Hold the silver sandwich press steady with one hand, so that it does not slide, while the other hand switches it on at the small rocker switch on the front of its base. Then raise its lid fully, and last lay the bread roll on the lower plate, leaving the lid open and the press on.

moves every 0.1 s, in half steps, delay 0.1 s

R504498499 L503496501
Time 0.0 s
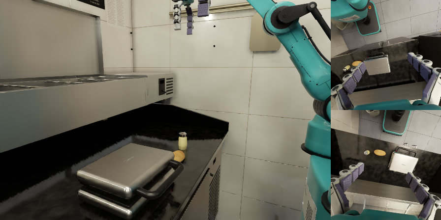C513 R518470460500600500455500410116e598463436 L513476351500600500455500410116e611447341

R504504499e494508502 L503502501
R503516501e494524502 L503516501e496520501
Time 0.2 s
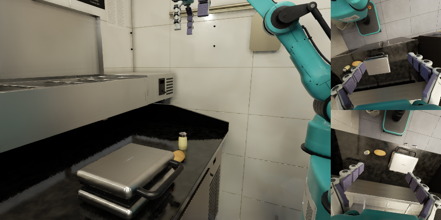C513 R518470460500600500455500410116e598463436 L513476351500600500455500410116e611447341

R503534501e511524498 L503534501e500530500
R503548501e511536498 L503550501e500542500
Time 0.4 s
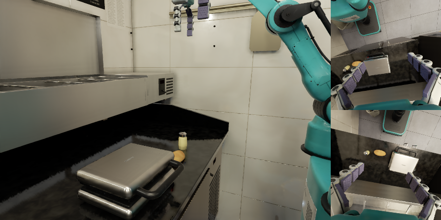C513 R519472460500600500455500410116e600462435 L513478351500600500455500410116e612448341

R501552502e500550500 L503554501e500550500
R503550501e498554501 L503550501e498552501
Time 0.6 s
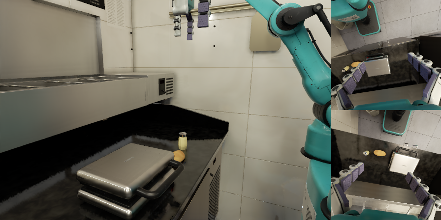C513 R518477460500600500455500410116e602465435 L513483351500600500455500410116e612451341

R504544499e488560503 L504544499e496552501
R504532499 L504532499e491550501
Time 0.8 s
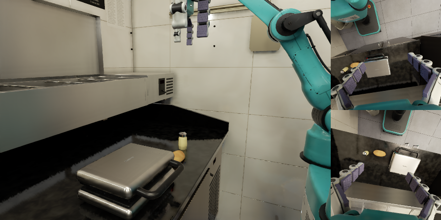C513 R518481460500600500455500411116e602469435 L513487352500600500455500410116e612456341

R503518501
hold
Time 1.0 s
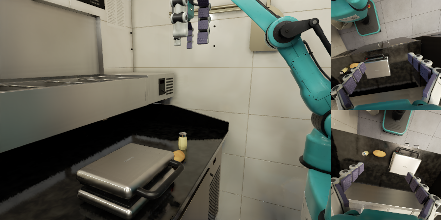C513 R518484460500600500455500411116e601475435 L513490351500600500455500410116e612460341

hold
hold
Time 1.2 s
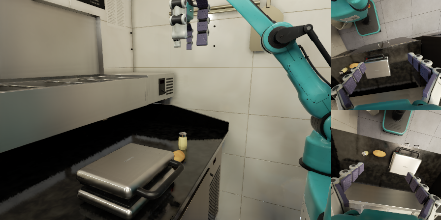C513 R518485460500600500455500411116e598478436 L512490352500600500455500410116e611462341

hold
hold
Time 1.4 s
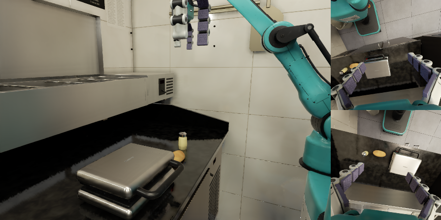C513 R518485460500600500455500411116e598478436 L513490351500600500455500410116e611462341

R505520497498500504494 L483516518503500501500
R510544493497500507483 L466534535
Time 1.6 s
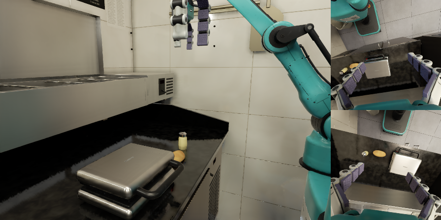C513 R518485460500600500455500411116e598478436 L513491352500600500455500410116e611462341

R517572489495500511500 L446554553506500501500
R523590487493500514487 L435566565507500500500
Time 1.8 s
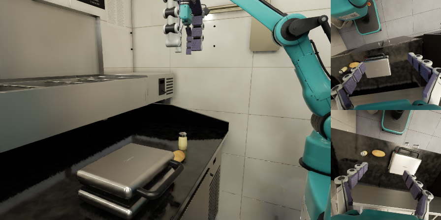C513 R519489459498600499455498411099e606473434 L509494355500600501455501410116e610462341

R522602486492500517500 L425572572507500500500
R523606484492500517488 L423574575507502500500
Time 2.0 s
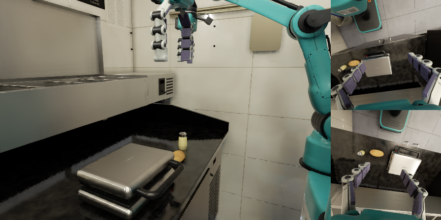C513 R520498458494600497456494411089e617468431 L503500361500600503456503410116e606462342

R523604484492500517500 L423574575508502502500
R523604484493500514488 L425574574508500502500
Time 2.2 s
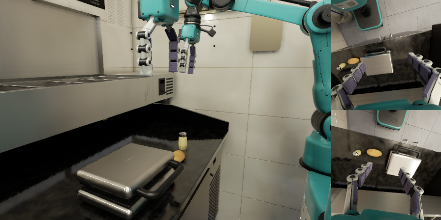C513 R522507457488599494456490411078e627464428 L496507367501600505455505411116e600462343

R523604484493500514500 L425572574508500502500
R522604486491502516488 L422572574508500502500
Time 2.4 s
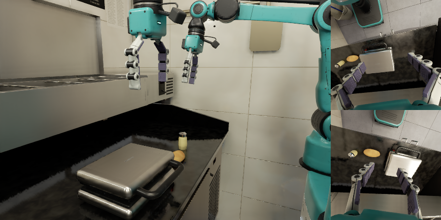C513 R524517455484598492457486411068e634463426 L489514374501600507455507411116e594463345

R521604484491502516500 L422574574508502502500
R521604484491500516488 L424574573508500502500
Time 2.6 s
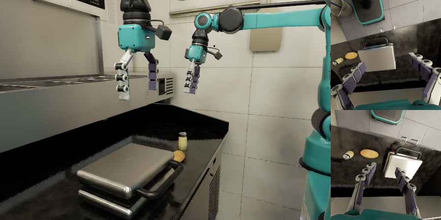C513 R525526454479597490457482412057e639462424 L482520380501600509455509411116e587464347

R522604486493500514500 L425574574508500502500
R522602486493500514488 L425572574508500502500
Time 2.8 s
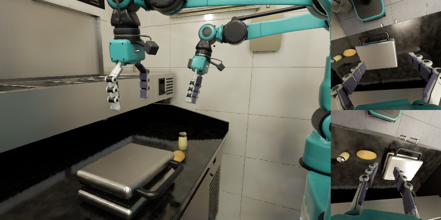C513 R527536453474596487458477412046e642462423 L475527387501599512455511411116e580467349

R522602486493500514500 L424572573508500502500
R521604484491500516489 L424574573510502501500
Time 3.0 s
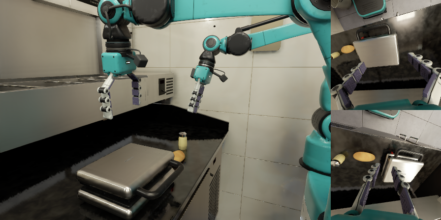C513 R528545452470594486459474413036e644462422 L468534393500599514455512412116e573470352

R523604484492500517500 L425574574511502502500
R522604486492500517488 L424574573
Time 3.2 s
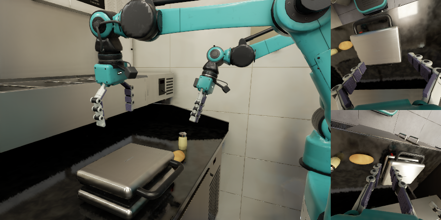C513 R530554450466592483460469414026e645462422 L462541399501599516454515412116e565474355

R521602484493500514500 L423572575508500502500
R521602484493500514491 L423574575508500502500
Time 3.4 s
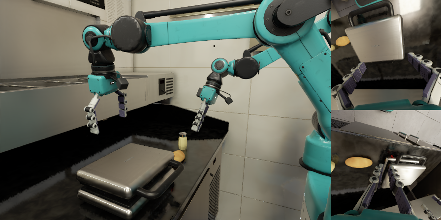C513 R532564449461590481462465414015e644462423 L455547406500598519454517413116e558479358

R515604483493500514500 L425576574508500502500
R509604482491500516494 L427578571508500502500
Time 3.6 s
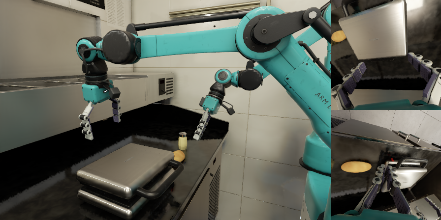C513 R533573447457588479463462415005e641462424 L448554412501598521454519413116e550486362

R500602478491500516500 L433584569508500502500
R490598478493500514500 L442590565508500502500
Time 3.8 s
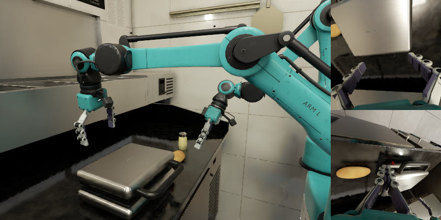C513 R533583446452585477466458416000e634463427 L441561419501597523454521414116e543494365

R481584479494500513500 L460588556508500502500
R478566481495500511500 L476580540508500502500
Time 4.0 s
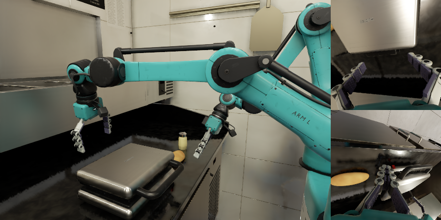C513 R532591444448582475467454417000e625465432 L436569424501597525454523414116e537504369

R484538487 L491552523
hold
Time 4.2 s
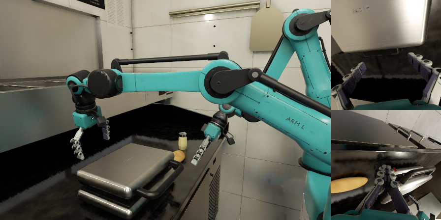C513 R530597443445580474469452418000e616469435 L434577428500596527454524415116e534510370

hold
hold
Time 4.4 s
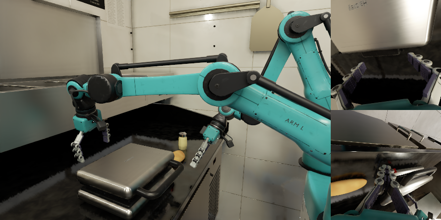C513 R529598442445579474469451418000e613470437 L434578429500596528454525415116e534511371

hold
hold
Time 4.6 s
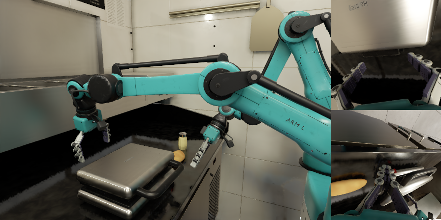C513 R529598442445579474469452418000e613470437 L434578429500596528454525415116e534511371

hold
hold
R502494499 L503492498
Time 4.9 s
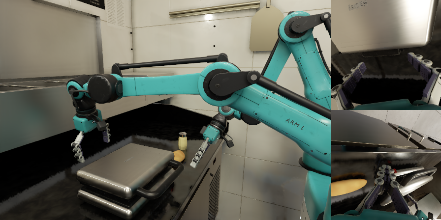C513 R529598442445579474469452418000e613470437 L434578429500596528454525415116e534511371

hold
hold
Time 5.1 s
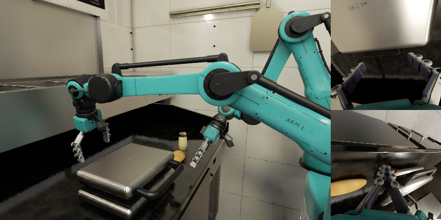C513 R529598442445579474469452418000e613470437 L434578428500596528454525415116e534511371

hold
hold
R489506488 L502532511
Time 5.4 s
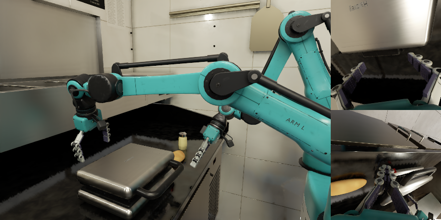C513 R529598442445579474469452418000e613470437 L434578428500596528454525415116e534510371

R475514473 L503564519
R463522462 L504578524
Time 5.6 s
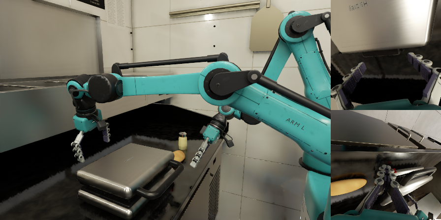C513 R529598441445579474469452418000e613470437 L434579429500596528454525415116e534511371

R458526456498500501500 L502566521
R457526454 L503548515
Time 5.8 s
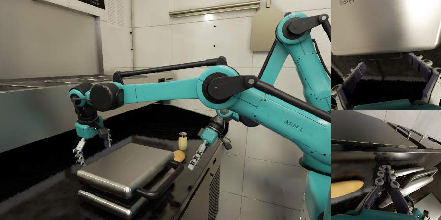C513 R525600438445579474469452418000e609472436 L434587431500596528454525415116e533514372

R457524454 L502534511
R457520464 L502520506
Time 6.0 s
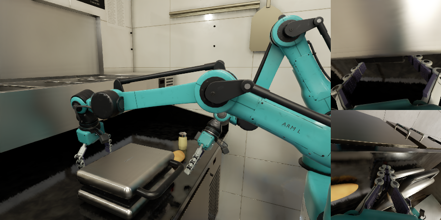C513 R521603435445579473469451418000e605474435 L434592432500596528454525415116e532516373

R460516476 L504512507500502500500
R466510492
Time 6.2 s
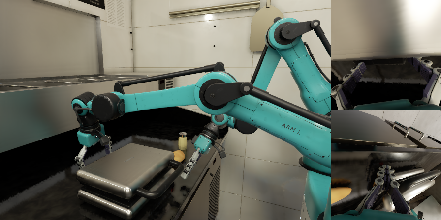C513 R518605431445579473469451418000e601476434 L434593432499596527453524415116e532517374

R472506502 L504510507
R478500507
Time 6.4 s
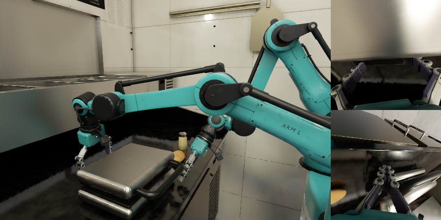C513 R514606429445579473469451418000e598478434 L434593432499597526453523415116e532517374

R481498508
hold
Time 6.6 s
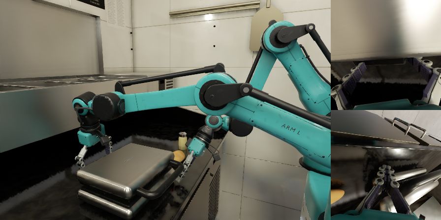C513 R512607430445579473469451418000e597479434 L434593432499597526453522415116e532517374

hold
hold
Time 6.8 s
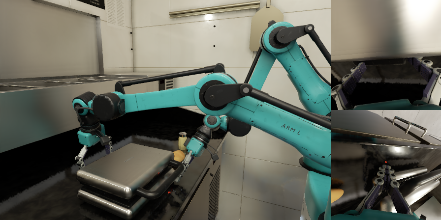C513 R511607430445579473469451418000e597479434 L434593432499597526453522415116e532517374

R522488507 L503508505
R545478513500502500500 L504502502
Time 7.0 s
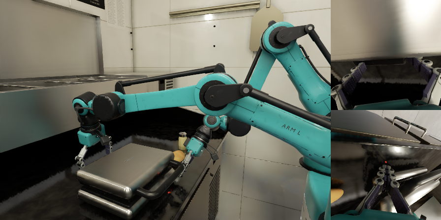C513 R511607430445579473469451418000e597479434 L434593432499597526453522415116e532517374

R559466528499510496500 L505478497
R554460538497520492500 L505448489504502499495
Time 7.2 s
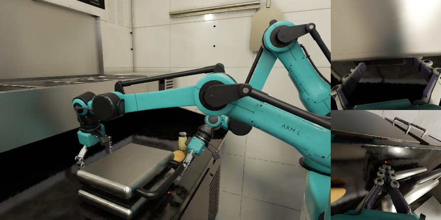C513 R514606431445579473469451418000e599477435 L434593432499597526453523415116e532517374

R542458542496530486500 L512420482502510506500
R533462538494538484500 L520408479496518512489
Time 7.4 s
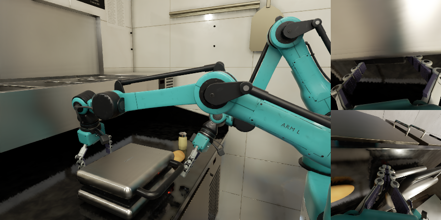C513 R519603435446580475464451420000e605474434 L434591432500596527453523415116e533515373

R523468538495540482500 L534418479493528519500
R514474539494542480510 L543436478490534521494
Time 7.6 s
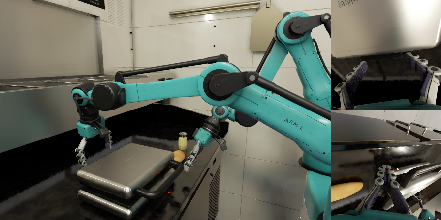C513 R522599438447582479454452426000e610471433 L435583430498596526448522417105e535509372

R506478542494542480500 L556456472489536524500
R503482544494542480521 L563470465489536524494
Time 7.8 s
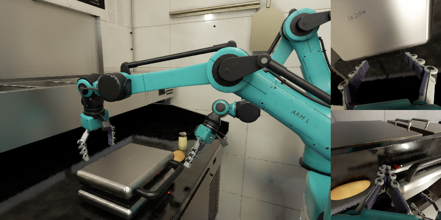C513 R523597441450585484442454433000e614469432 L439577429495597524439516422100e540501371

R497484545495542482500 L571480462489536524500
R493486548495542482517 L574488460488538522493
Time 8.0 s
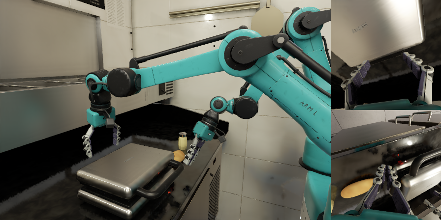C513 R523596445454588488432456442014e616468432 L444574426490597522430509429094e546492369

R491490547495542482500 L576494459487538523500
R487492549494542480511 L578496458487538523494
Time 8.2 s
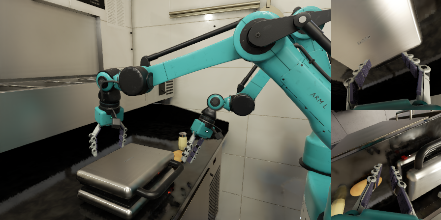C513 R523595449457590492422459452030e616468432 L450573422485597521422501437087e553485366

R487492549494542480500 L577494456488536525500
R487490549494542480511 L578494455488536522493
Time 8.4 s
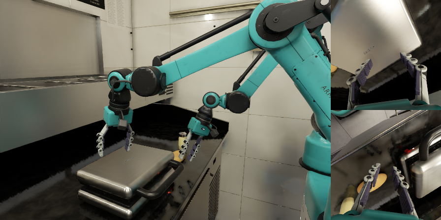C513 R521594453462592496415463463040e615468432 L456573419480596519416493447082e560479364

R486490548495542482500 L578494455488536522500
R486492548495540482512 L578496458488536522494
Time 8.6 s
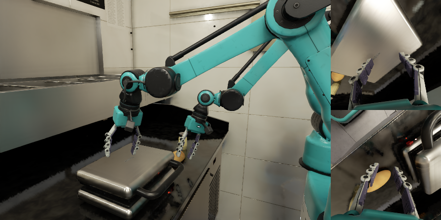C513 R520594458468595498409468475050e614469433 L463573415475595518411485456075e567474361

R486492548495540482500 L578496458488536522500
R487492549494542480511 L578496458488538522494
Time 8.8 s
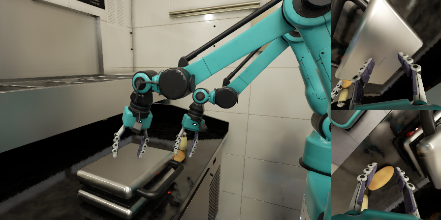C513 R519593462473596500405473487060e612470434 L469573411470594518408477467069e574470358

R486492550494542480500 L578496458488538525500
R486492548494542480512 L576496459488538525493
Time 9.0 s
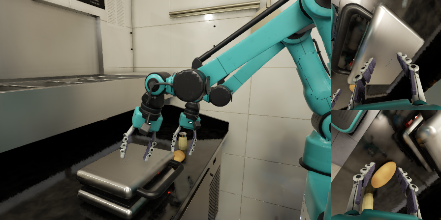C513 R518593466479598501402479499070e609472436 L476573408466592518407470478063e581467355

R486492548495540482500 L576498459489536524500
R486490548495540482511 L573502458488536522494
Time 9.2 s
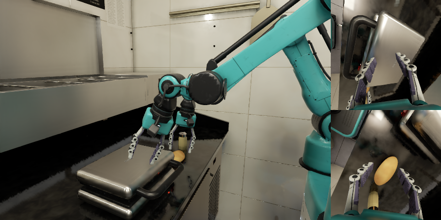C513 R516592470485599501402485512081e606474438 L482573404461590519408462490057e588465351

R486490548495540482500 L572508459488536522500
R488492547495540482500 L568514462488536522500
